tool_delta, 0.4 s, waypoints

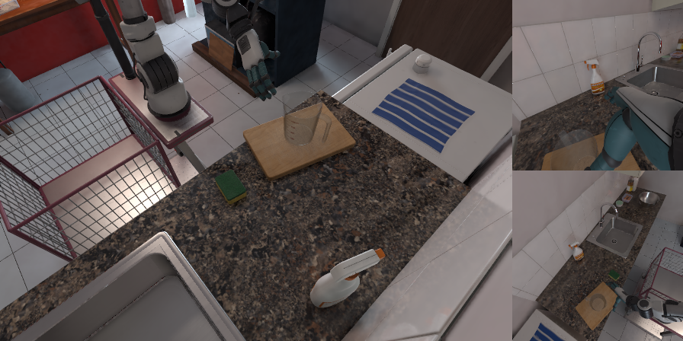R 41 532 665, 67 74 -8, -12 0 -99, 96, tips 15 -37 107, 21 130 107, 4 131 108, -13 131 104. Camera 801, -3 83 55, 100 4 0

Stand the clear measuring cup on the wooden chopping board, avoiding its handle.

R501500495500500500500t500500500i500501500m500499501r500500500
